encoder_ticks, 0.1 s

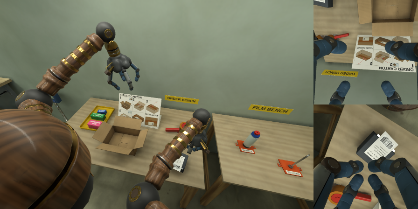R joints -81 58 84 103 -59 -102 -106, 583 55 274, 0 0 -100, 0 100 0, 19, tips 0 -19 179, 20 0 179, 0 19 178, -20 0 179. L joints 76 80 -62 106 89 -109 -5, 610 517 593, 15 -11 -98, -84 51 -19, 100, tips 0 60 179, 59 0 179, 0 -60 179, -60 0 179. Torso joints 532. Base. Head 28 41. Camera 110 46 1005, 66 35 -66, 47 -88 0
1121,2702,2999,3215,1378,888,844,19,0,-19,179,20,0,179,0,19,178,-20,0,179,2917,2957,1346,3250,3060,810,1995,100,0,60,179,59,0,179,0,-60,179,-60,0,179,532,0,0,2048,2369,2515

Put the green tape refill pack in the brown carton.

1121,2703,2999,3215,1377,887,843,19,0,-20,179,20,0,179,0,20,179,-20,0,179,2928,2987,1315,3244,3074,809,2006,100,0,60,179,60,0,179,0,-60,179,-60,0,179,531,0,0,2048,2369,2515
